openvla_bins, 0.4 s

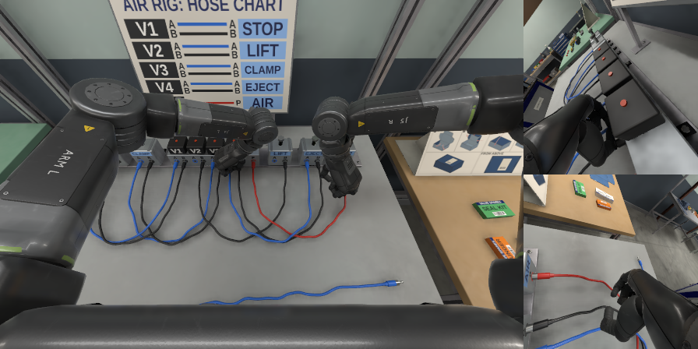R 200 32 562, -16 46 88, 75 63 -19, 9, tips 17 30 106, 17 65 108, 7 43 74, -10 40 66, -22 39 59. L -105 -12 663, 0 60 80, 100 -6 4, 0, tips 16 -38 106, 19 -54 108, 6 -45 64, -10 -42 57, -22 -41 51. Base. Head 0 54. Camera 1426, 0 -58 -82

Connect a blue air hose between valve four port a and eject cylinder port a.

128 128 128 128 128 128 26 128 128 128 128 128 128 128 128 128 128 128 128 128 128 128 128 128 128 128 128 128 35 127 145 134 125 109 134 128 129 133 128 129 133 128 128 131 128 128 128 128 128
